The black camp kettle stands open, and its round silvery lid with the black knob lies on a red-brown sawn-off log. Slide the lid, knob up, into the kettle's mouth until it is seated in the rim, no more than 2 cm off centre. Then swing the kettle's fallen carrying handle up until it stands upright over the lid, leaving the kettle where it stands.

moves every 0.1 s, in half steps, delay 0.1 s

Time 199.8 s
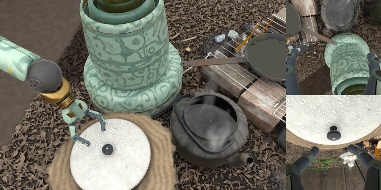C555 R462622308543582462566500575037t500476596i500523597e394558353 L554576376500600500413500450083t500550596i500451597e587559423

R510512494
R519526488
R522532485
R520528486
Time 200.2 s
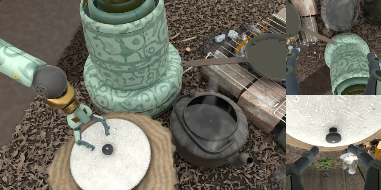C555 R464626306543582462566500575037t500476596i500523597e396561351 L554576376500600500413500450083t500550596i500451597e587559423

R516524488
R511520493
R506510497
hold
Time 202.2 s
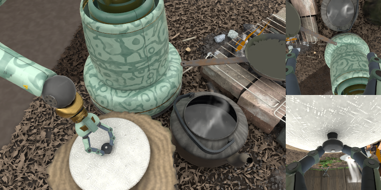C555 R467628304543582462566500575020t500484596i500515596e399565349 L554576376500600500413500450083t500550596i500451597e587559423

R501460503t500512496i500482493
R499464502t500514495i500480492
R499478502i500480491
R499490502
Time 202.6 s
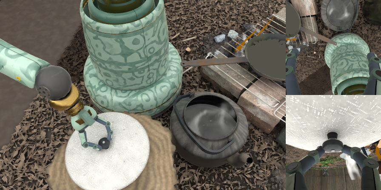C555 R467621304543582462566500575019t500484596i500515597e398562349 L554576376500600500413500450083t500550596i500451597e587558423

hold
hold
R515500511500496500500
R532500525500494500500
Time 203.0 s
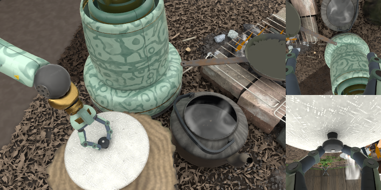C555 R468621305543582463565500576019t500484596i500515597e398563349 L554576376500600500413500450083t500550596i500451597e587558423

R551500539500492500500
R568502551500490500500e532530477
R577502558498488499500e541536473
R583502564498488499500e547544474
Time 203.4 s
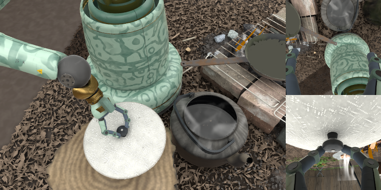C555 R482622314546582466560500580019t500484596i500515597e404568345 L554576376500600500413500450083t500550596i500451597e587559423

R585504565500488500500e559550474
R585504565500488500500
R585502565500486500500
R586502566500486500500
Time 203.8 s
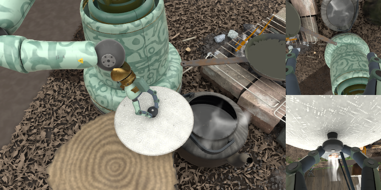C555 R500623328549582470552500585019t500484596i500515597e416579340 L554576376500600500413500450083t500550596i500451597e587559423

R585504565500488500500
R585504565500488500500
R585506565500486500500
R584512562500486500500
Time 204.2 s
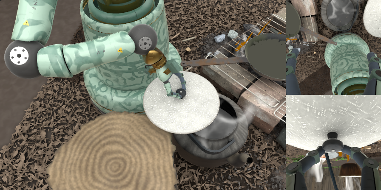C555 R519625341552582475544500590019t500484596i500515596e435589339 L554576376500600500413500450083t500550596i500451597e587559423

R582522561500486500500
R578532561500484500500
R574546556500484500500
R566560550500486500500
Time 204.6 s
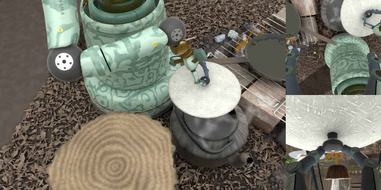C555 R534630352554582480535500594019t500484596i500515596e449595341 L554576376500600500413500450083t500550596i500451597e587559423

R554574543500490500500e557526538
R544584535e548528541
R533594526e538530545
R522600517e530530548
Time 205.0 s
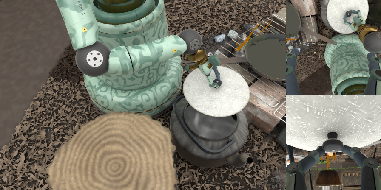C555 R547650361555582483529500596019t500484596i500515596e463602352 L554576376500600500413500450083t500550596i500451597e587559423

R510602510e528526548
R503602506e528522548
R501594503
R498584499
